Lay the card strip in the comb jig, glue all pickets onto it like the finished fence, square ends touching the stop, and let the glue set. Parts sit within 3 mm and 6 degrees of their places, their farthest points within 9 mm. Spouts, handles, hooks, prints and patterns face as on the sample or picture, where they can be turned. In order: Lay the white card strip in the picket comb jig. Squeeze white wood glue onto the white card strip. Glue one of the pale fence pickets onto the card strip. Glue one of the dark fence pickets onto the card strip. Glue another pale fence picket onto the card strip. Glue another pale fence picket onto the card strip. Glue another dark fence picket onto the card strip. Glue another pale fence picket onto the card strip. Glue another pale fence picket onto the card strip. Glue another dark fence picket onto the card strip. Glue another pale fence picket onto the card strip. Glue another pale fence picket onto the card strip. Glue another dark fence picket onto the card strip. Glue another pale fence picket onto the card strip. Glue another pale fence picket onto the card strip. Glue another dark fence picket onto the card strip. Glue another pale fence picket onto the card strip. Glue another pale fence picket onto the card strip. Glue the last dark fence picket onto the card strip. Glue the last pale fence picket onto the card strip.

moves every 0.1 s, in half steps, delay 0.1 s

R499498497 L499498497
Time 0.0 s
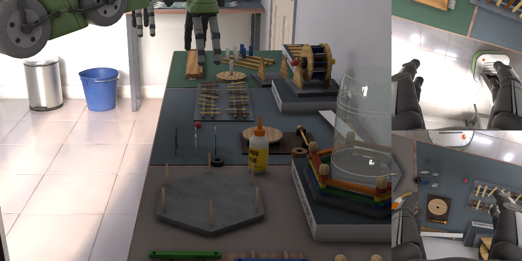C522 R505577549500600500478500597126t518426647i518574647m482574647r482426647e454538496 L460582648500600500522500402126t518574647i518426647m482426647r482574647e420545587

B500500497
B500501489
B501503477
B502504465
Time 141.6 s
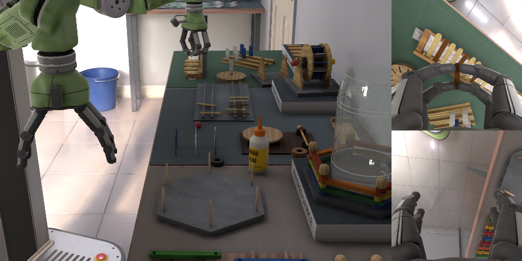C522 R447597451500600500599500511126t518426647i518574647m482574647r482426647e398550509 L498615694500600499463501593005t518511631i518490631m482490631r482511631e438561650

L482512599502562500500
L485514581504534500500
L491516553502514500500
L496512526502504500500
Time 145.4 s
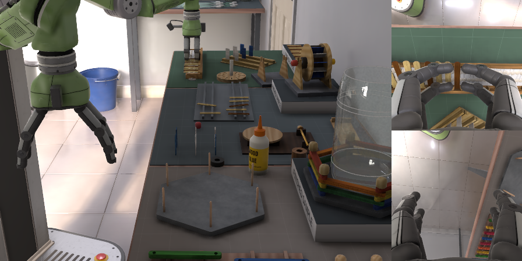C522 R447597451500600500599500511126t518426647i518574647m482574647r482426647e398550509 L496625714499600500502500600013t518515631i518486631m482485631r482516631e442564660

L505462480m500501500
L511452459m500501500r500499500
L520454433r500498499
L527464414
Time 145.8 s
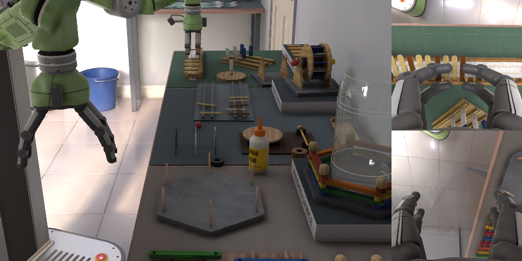C522 R447597451500600500599500511126t518426647i518574647m482574647r482426647e398550509 L498617709500600500502500600014t518515631i518485631m482486631r482517632e442563656

L530474402r500498499
L532480398500498500500
Re500498500 L534486398t500499500e500504460
L532490398498498500500
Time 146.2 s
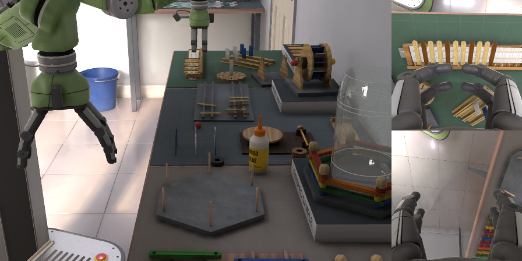C522 R447597451500600500599500511126t518426647i518574647m482574647r482426647e398549509 L505612689500600501501499600014t518515631i518485631m482486631r482515631e441563646

L532494398
L534496398498498500500
L534498398
L532498398498498498500
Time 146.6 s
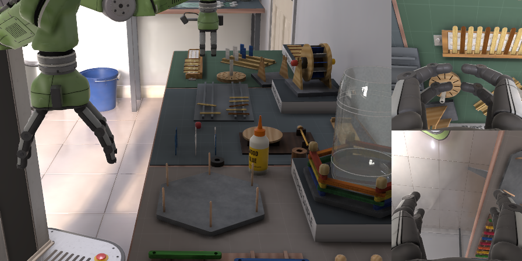C522 R447597451500600500599500511126t518426647i518574647m482574647r482426647e398549509 L512611667500600501500499600013t518514631i518485631m482486631r482515631e442562639

L532498400498498498500
L532500400
L534502400498498500500
L534504400
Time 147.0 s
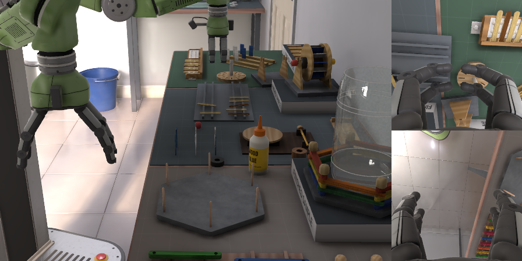C522 R447597451500600500599500511126t518426647i518574647m482574647r482426647e398549509 L519611646500600501499499600013t518514631i518485631m482486631r482515631e445561633

L532508400
L532512400
L532514400498498498500
L532520402
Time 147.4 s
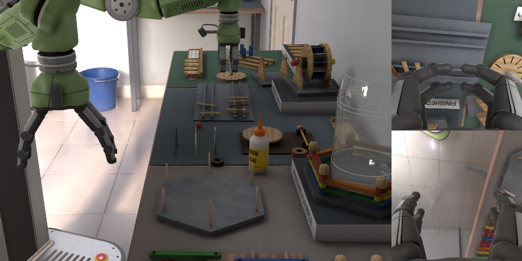C522 R447597451500600500599500511126t518426647i518574647m482574647r482426647e398549509 L527613625500600501498499600013t518514631i518485631m482486631r482515631e451559626

L529530412
L523538424
L515540451
L507538478
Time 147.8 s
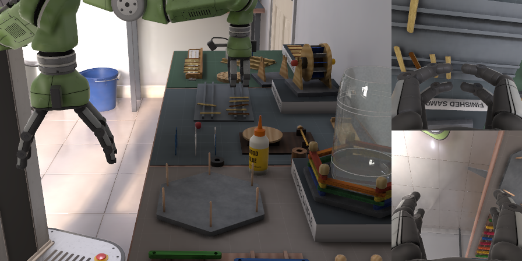C522 R447597451500600500599500511126t518426647i518574647m482574647r482426647e398549509 L532620607500600500497500600013t518514631i518485631m482486631r482515631e457559620

L500530496
L498518502
L498508502
hold
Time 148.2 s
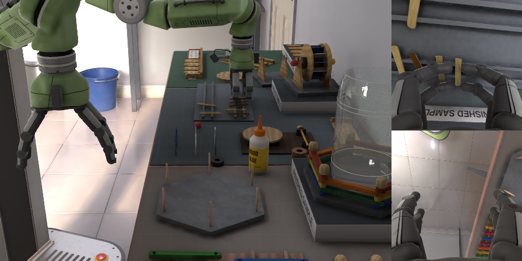C522 R447597451500600500599500511126t518426647i518574647m482574647r482426647e398549509 L533626606500600500497500600013t518514631i518485631m482486631r482515631e457560620

hold
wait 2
Lt500500499
L498500504
hold
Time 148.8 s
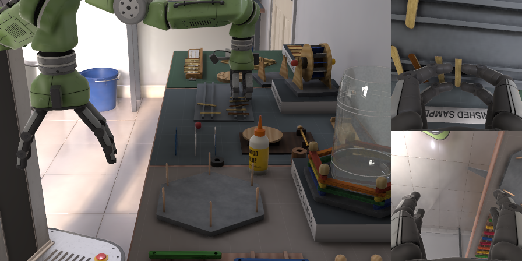C522 R447597451500600500599500511126t518426647i518574647m482574647r482426647e398549509 L533626606500600500497500600013t518514630i518485631m482486631r482515631e457561620

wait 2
Lt500495501i500505500m500505500r500495500
hold
Lt500496500i500505500m500505500r500495500
Lt500496500i500505500m500505500r500495500
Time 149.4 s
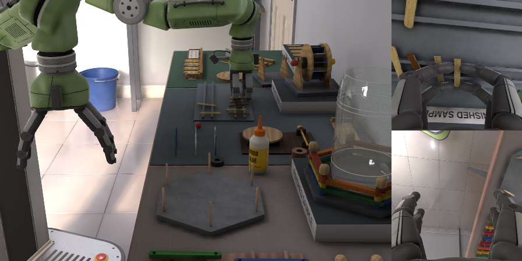C522 R447597451500600500599500511126t518426647i518574647m482574647r482426647e398549509 L533626606500600500497500600006t518510631i518489631m482489631r482511631e457561620

Lt500500499i500502499m500503499r500498499
Lt500498497i500505496m500506496r500495496
L498496502t500497497i500506496r500494496
L498484502i500505497
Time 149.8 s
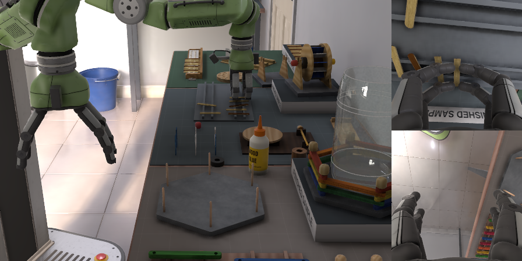C522 R447597451500600500599500511126t518426647i518574647m482574647r482426647e398549509 L533626606500600500497500600005t518511631i518490631m482490631r482511631e457560620

L491468513500498500500
L480452531500496500500
L463452554500482500500e467502522
L451462575500462500500e456508529
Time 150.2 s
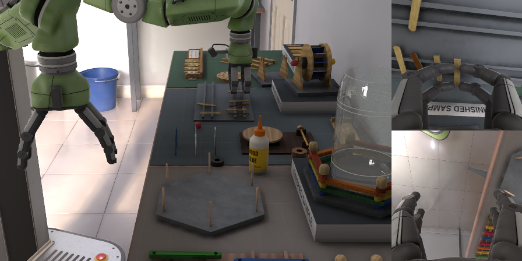C522 R447597451500600500599500511126t518426647i518574647m482574647r482426647e398549509 L530619610500600500495500600005t518511631i518490631m482490631r482511631e452560623

L441476590500438502500
L438486594500418502500
L438494596500406502500
L440498596500400500500
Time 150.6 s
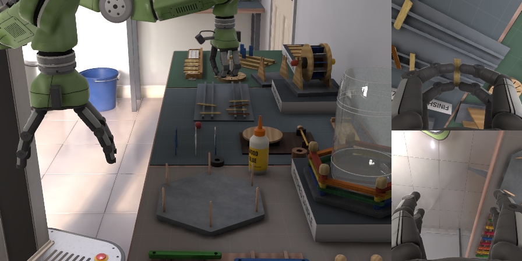C522 R447597451500600500599500511126t518426647i518574647m482574647r482426647e398549509 L519614628500600500450500587005t518511631i518490631m482490631r482511631e440561629

L444500598500400500500
L446500600500400502500
L450498603500400502500
L456498605500400502500
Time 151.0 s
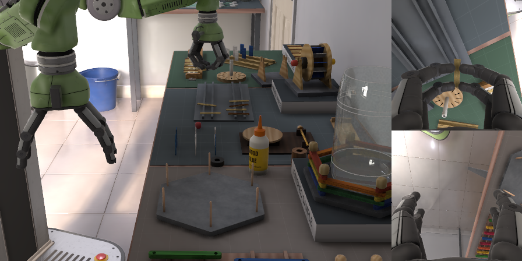C522 R447597451500600500599500511126t518426647i518574647m482574647r482426647e398549509 L507614649501600499405501532005t518511631i518490631m482490631r482511631e431559633

L462500605500400502500
L467500606502400502500e501494524
L471498610502400500500e508494530
L477498610502400500500e516490535
